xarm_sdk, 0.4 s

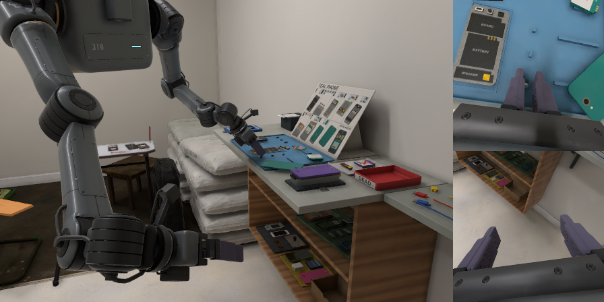R 592 -241 60, 14 84 -52, 92 8 37, 94. L 300 458 32, 41 49 -77, 77 -64 0, 17. Base. Camera 918 -653 412, -55 78 -28, 82 57 -3
right.set_servo_cartesian([591.9, -241.4, 59.5, 144.5, -49.9, 123.7])
right.set_gripper_position(850)
left.set_servo_cartesian([300.0, 458.2, 31.7, 179.8, -39.9, 50.2])
left.set_gripper_position(153)
base.move(0.0, 0.0, 0.0)

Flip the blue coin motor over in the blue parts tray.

right.set_servo_cartesian([591.9, -241.8, 59.6, 144.5, -49.9, 123.6])
left.set_servo_cartesian([301.5, 461.5, 32.8, 180.2, -26.1, 50.1])
base.move(0.1, 0.1, 0.0)
